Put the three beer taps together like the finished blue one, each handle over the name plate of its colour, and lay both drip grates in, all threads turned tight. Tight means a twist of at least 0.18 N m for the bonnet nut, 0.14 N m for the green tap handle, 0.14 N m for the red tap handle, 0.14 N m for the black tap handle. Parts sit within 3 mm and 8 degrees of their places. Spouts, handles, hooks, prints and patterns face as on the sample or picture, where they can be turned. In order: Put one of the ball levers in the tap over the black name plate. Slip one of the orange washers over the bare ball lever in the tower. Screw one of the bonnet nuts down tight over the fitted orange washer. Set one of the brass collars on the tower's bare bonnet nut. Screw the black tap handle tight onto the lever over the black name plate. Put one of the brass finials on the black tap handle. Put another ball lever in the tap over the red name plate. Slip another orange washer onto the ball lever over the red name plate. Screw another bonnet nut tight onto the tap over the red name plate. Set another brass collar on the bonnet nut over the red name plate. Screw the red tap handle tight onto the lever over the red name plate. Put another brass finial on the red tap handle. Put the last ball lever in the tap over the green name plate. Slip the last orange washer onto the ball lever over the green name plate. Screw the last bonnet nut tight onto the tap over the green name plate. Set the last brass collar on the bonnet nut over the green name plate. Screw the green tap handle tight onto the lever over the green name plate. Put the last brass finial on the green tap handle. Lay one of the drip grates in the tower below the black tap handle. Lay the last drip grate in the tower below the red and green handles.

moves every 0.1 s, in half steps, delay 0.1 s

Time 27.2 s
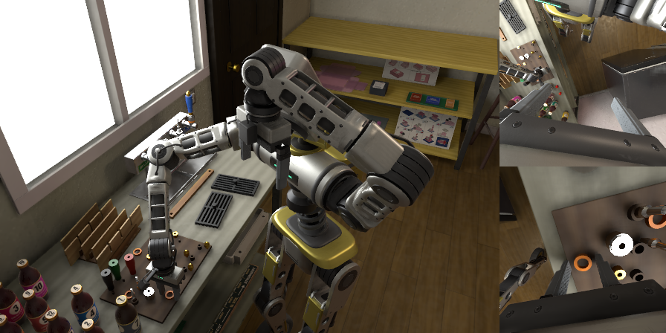C536 R430777454500600500407500538045e428679512 L503622415500600500556500417110e559601384

R502500499500500500460
R500500500500500500460
R500500500500500500470
hold
hold
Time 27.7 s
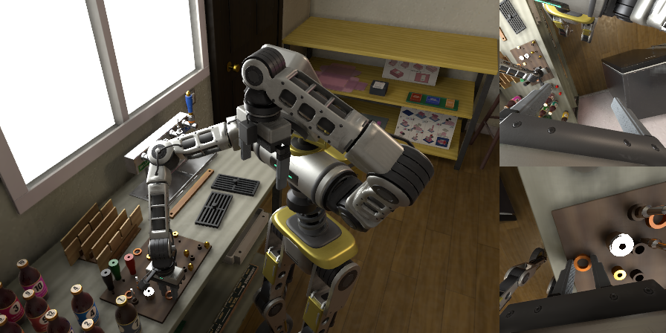C536 R430777454500600500407500538029e428679512 L503622415500600500556500417110e559601384

hold
R500484506
R500466515
R497454536500496500500
R496450560500492500500
R493450583500490500500
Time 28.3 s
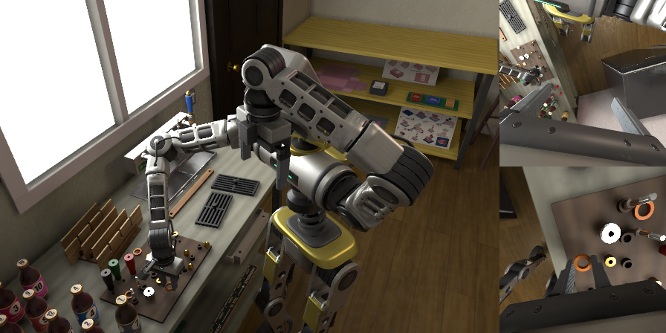C536 R429768462499600499406500535029e426672522 L503622415500600500556500417110e559601384

R494456597502490499500e504460595
R495460604502490499500e514458602
R493462604502490499500
R495464604502490499500
R495464604500490500500e553494614
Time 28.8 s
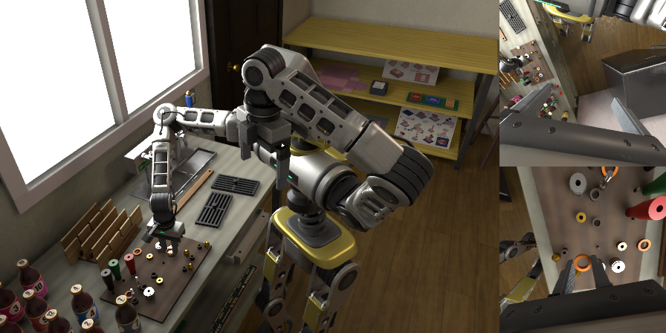C536 R427756489500600500403500526029e431663551 L503622415500600500556500417110e559601384

R493462604500490500500
R491462605502490499500
R493462604502490499500
R493464604502490499500
R493464604500490500500
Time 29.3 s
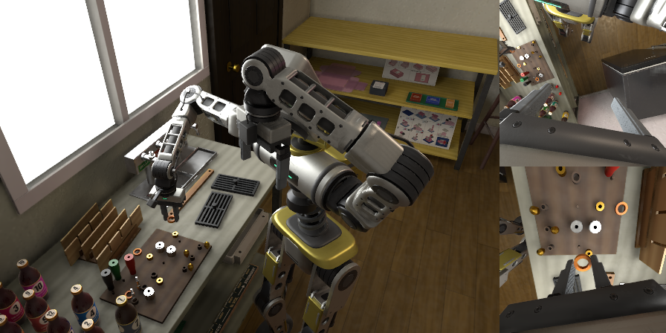C536 R426747515500600500402500517029e448662574 L503622415500600500556500417110e559601384

R493462604500488500500
R494462606502488499500
R494462606502490499500e589516539
R493464604503490501500e581514530
R492464603501490502500e571508521
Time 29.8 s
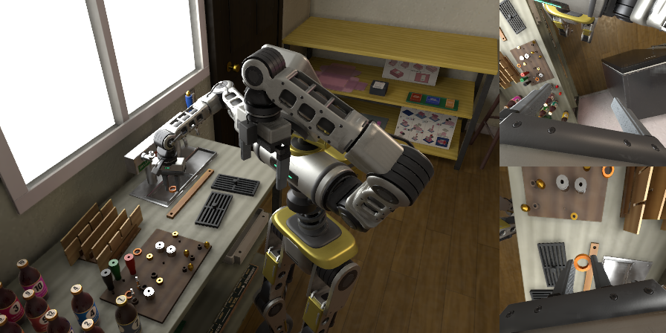C536 R424736544500600499400500508029e474665591 L503622415500600500556500417110e559601384

R493462604502490499500e560506514
R493462604502488499500e549504510
R493464604502488499500e542504507
R495464604500490500500e532500504
R493462604500490500500e520498502
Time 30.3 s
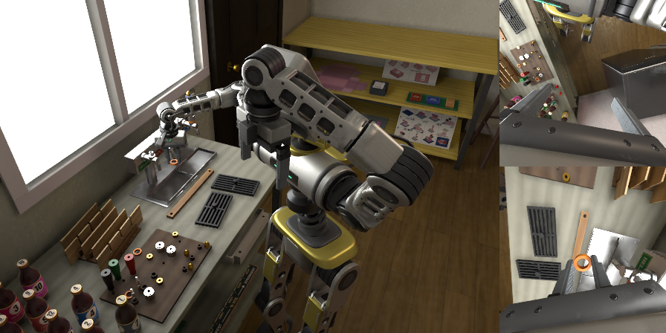C536 R422726573500600499400500498029e490667595 L503622415500600500556500417110e559601384

R493462604502488499500e512496502
R492462603503488501500e503492501
R493464604503490501500e494490500
R493462604502490499500e482492499
R493462604502488499500
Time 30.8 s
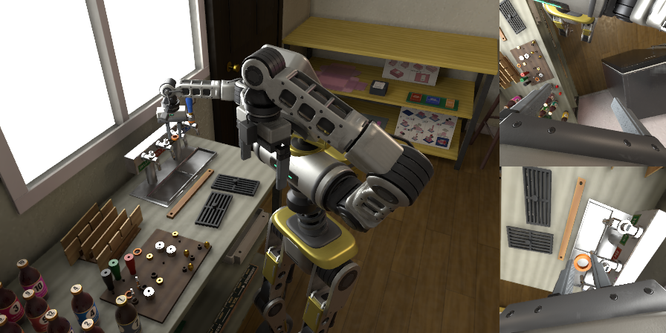C536 R420714604500600499401500487029e491665595 L503622415500600500556500417110e559601384

R492464603502488499500
R492468598503490501500
R492480585503492501500
R493492572502494499500
R495506547502496499500
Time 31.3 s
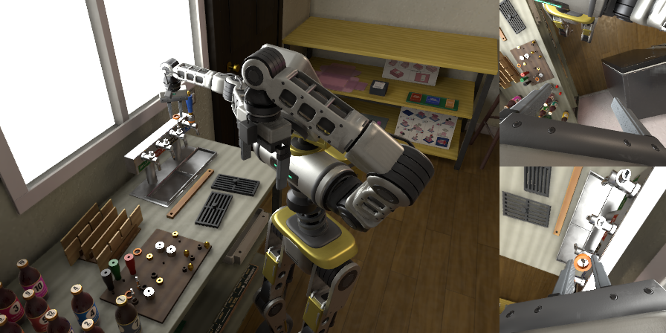C536 R418707627500600499402500479029e483661594 L503622415500600500556500417110e559601384

R497516525
R497512510503498501500
hold
hold
R500500500
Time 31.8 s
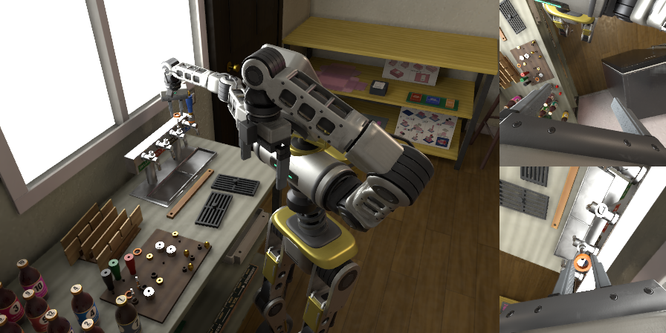C536 R418710632500600500403500477029e478661592 L503622415500600500556500417110e559601384

R500502500
R501510502
R501518502
R500530500e500514500
R498540501e496520500
R498548501
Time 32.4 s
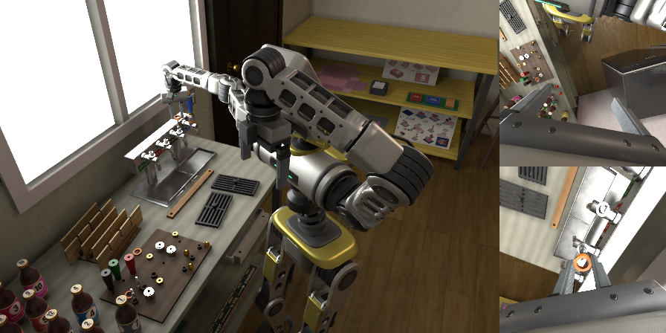C536 R418714632500600500403500477029e478662592 L503622415500600500556500417110e559601384

R500548500
R502538499
R500524500
R499516498
R499514498
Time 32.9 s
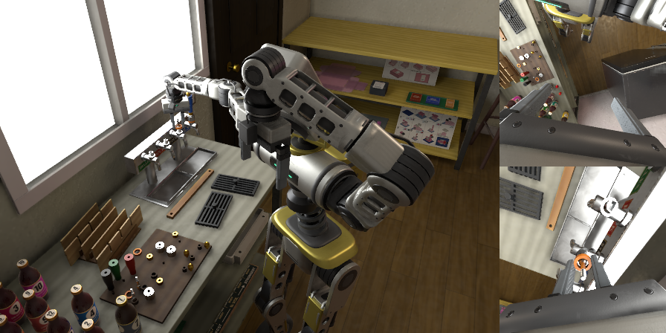C536 R418724632500600500403500477029e478665592 L503622415500600500556500417110e559601384

R500514500
R500512500
R498512501
R500512500
R500510500
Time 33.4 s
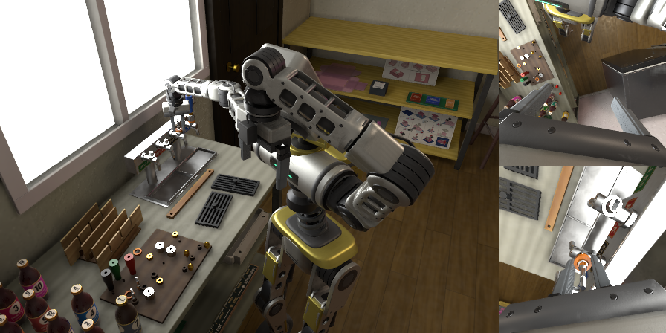C536 R418728632500600500403500477029e478666592 L503622415500600500556500417110e559601384

R500506500500500500516
hold
hold
hold
hold
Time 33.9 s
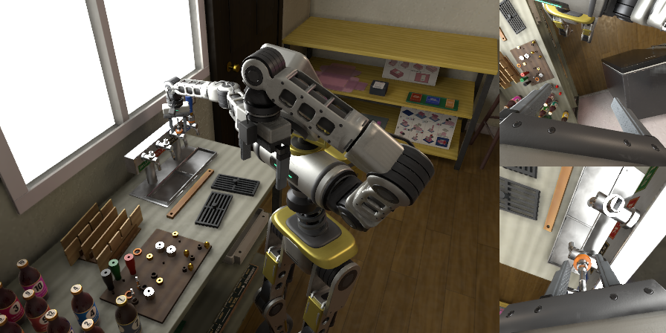C536 R418730632500600500403500477045e478667592 L503622415500600500556500417110e559601384

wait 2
R501484502
R502466499
R502454495
R504450488
R508462467500496500500e530500509
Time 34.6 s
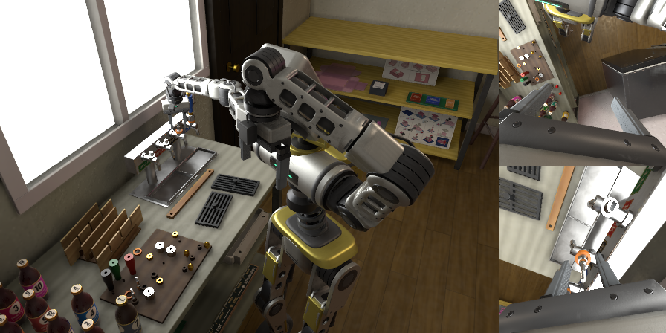C536 R418723632500600500403500477045e479665592 L503622415500600500556500417110e559601384

R513482443499492498500
R518502422500490500500
R521518407500488500500
R522526400497488499500
R521530398497488499500e542512502
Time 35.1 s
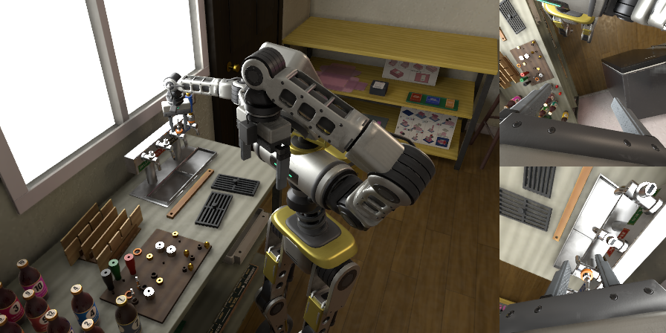C536 R422720612500600501405500469045e494665595 L503622415500600500556500417110e559601384

R523530398498486501500e535516501
R521530398498486501500e526510500
R519532397497488499500e511502500
R517534398499488498500e500502500
R515534399499486498500e491506499
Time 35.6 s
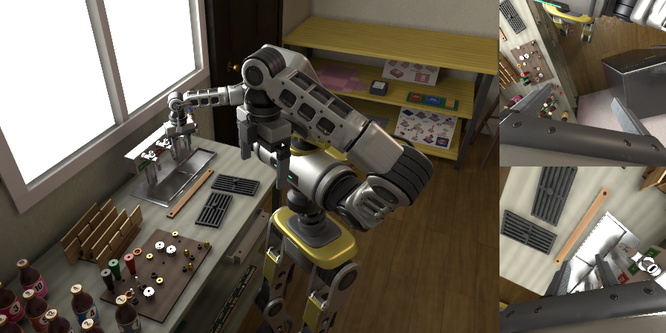C536 R428728588500600500409500459045e500667595 L503622415500600500556500417110e559601384

R512534398498486501500e482508499
R508534397498486501500e467502498
R506534398499488498500e454496499
R502536400499488498500e439498494
R501536400498486501500e427500486
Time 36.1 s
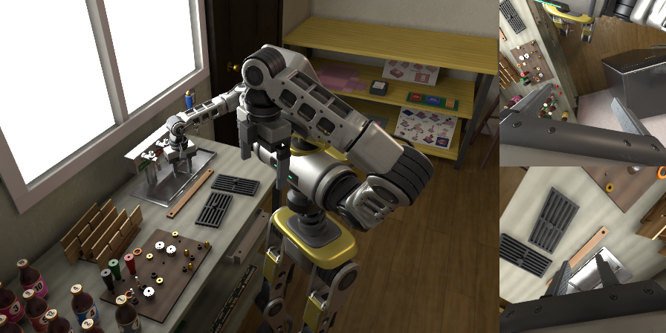C536 R431737560500600501415500448045e492668595 L503622415500600500556500417110e559601384

R496536400498486501500
R494538401498488501500
R490540402500488500500
R487540404500486500500
R484540403497486499500
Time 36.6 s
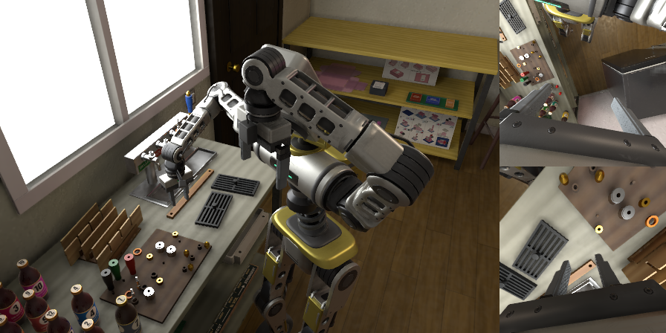C536 R430748532500600501422500438045e467665588 L503622415500600500556500417110e559601384

R484540403497488499500e395494417 Le500500500
R486542406500488500500e411506415
R488544412500488500500e427516415
R486542428498490501500e442512422
R490540448498492501500e462516438
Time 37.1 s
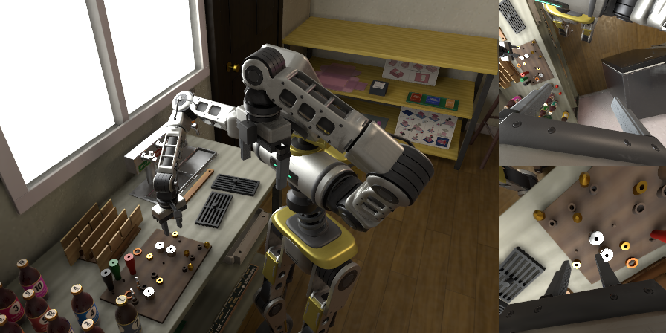C536 R426760507501600501430501429045e440665565 L503622415500600500556500417110e559601384

R493532468498494501500e477512460
R498526486e488510477
R498514496e496508491
hold
hold
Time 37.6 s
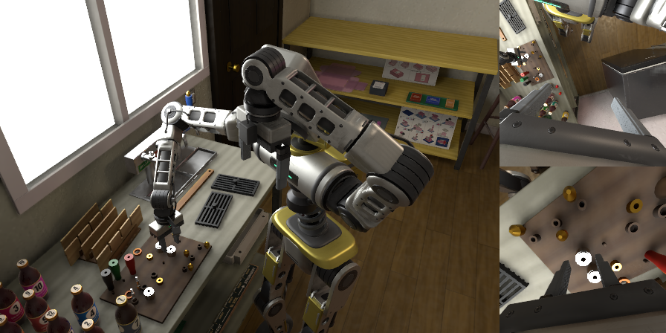C536 R425768499501600500433500426045e434668555 L503622415500600500556500417110e559601384

hold
hold
R497504499
R496512500
R498522501
R500526500
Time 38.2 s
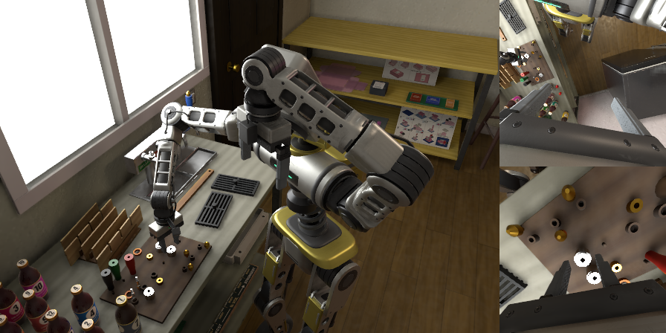C536 R424769499501600500433500426045e433668554 L503622415500600500556500417110e559601384

R500522500
R500516500
R500510500
R500506500
hold
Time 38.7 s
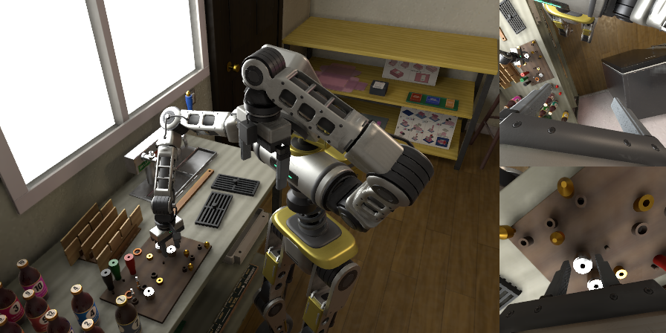C536 R424774499501600500433500426045e433671552 L503622415500600500556500417110e559601384

hold
R500500500500500500460
R500500500500500500460
R500500500500500500468
hold
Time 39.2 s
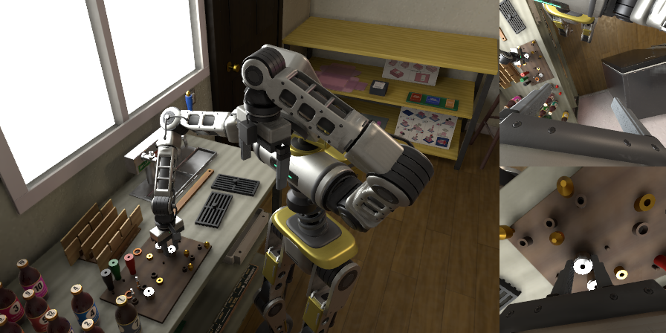C536 R424774499500600500433500426032e433671552 L503622415500600500556500417110e559601384

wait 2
R500484500
R499464503
R499442507
R499430520
R497428546502502499500
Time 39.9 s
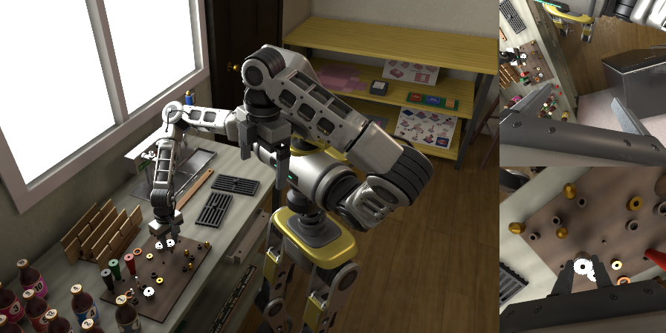C536 R424765500500600499433500426032e434668556 L503622415500600500556500417110e559601384

R496434575502504499500
R496444592500506500500
R498452600500506500500
R497456603500506500500
R496456601500506500500
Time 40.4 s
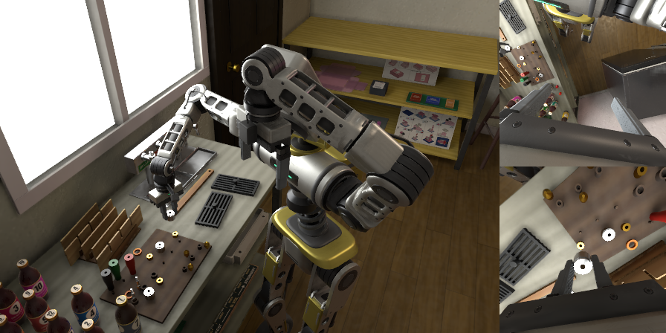C536 R423748525500600499429500429032e457663582 L503622415500600500556500417110e559601384

R495456604503506501500
R495456604503506501500e588514540
R495456604502506499500e582518531
R496458601500506500500
R495456604500504500500
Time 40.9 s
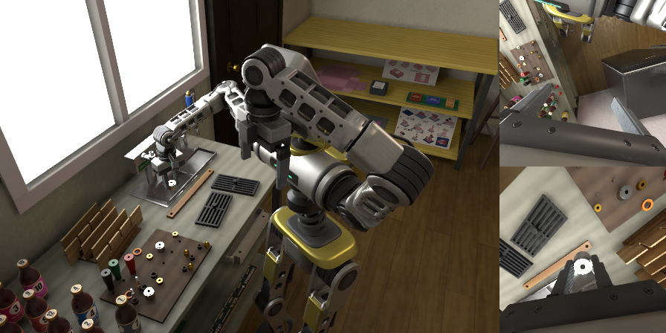C536 R422737551500600500426500433032e477665592 L503622415500600500556500417110e559601384

R495456604502504499500
R496456601502506499500e540502508
R496456601502506499500e532508504
R495456604500506500500
R495456604501506502500
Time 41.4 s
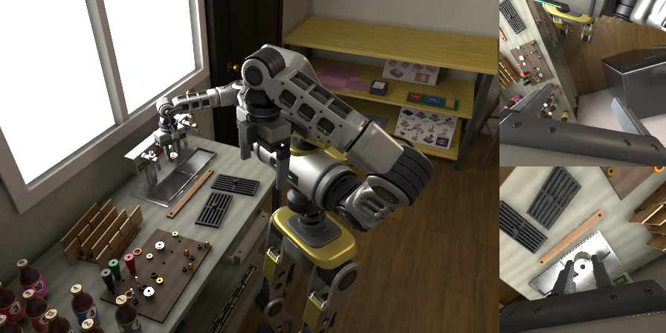C536 R420724579500600500423500437032e490666595 L503622415500600500556500417110e559601384

R497456603503506501500
R496456601502504499500e496496500
R494456602502504499500
R492456603502506499500
R494458602502506499500
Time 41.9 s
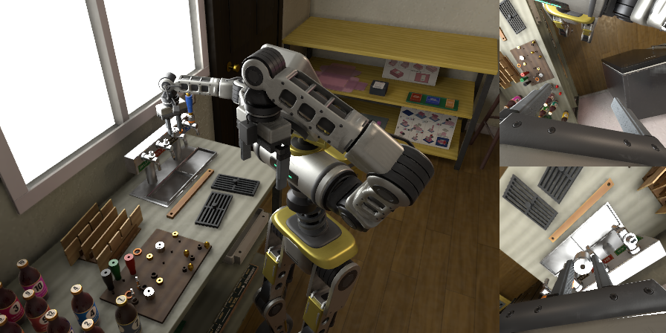C536 R419712607500600499420500441032e491665595 L503622415500600500556500417110e559601384

R494460597503504501500
R495472584503504501500e458490491
R494486569503504501500e456494492
R495502547
R498514527
